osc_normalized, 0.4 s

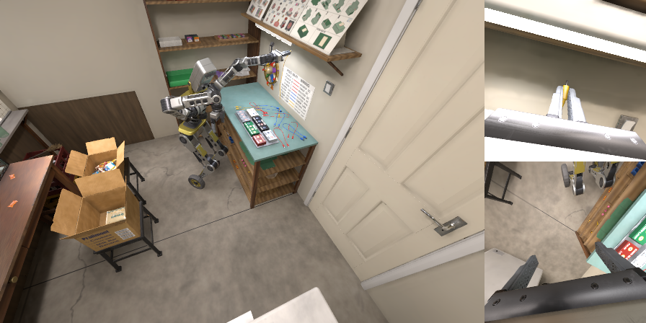R 370 -283 1109, 0 0 -100, 0 100 0, 110. L 619 418 1401, 69 72 13, 72 -69 1, 11. Base. Camera 919 -1181 1882, -26 63 -73, 92 40 2

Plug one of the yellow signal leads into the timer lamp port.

[0.000, 0.000, 0.000, 0.000, 0.000, 0.000, -1.00, 0.000, 0.000, 0.000, 0.000, 0.000, 0.000, 1.00, 0.000, 0.000, 0.000]
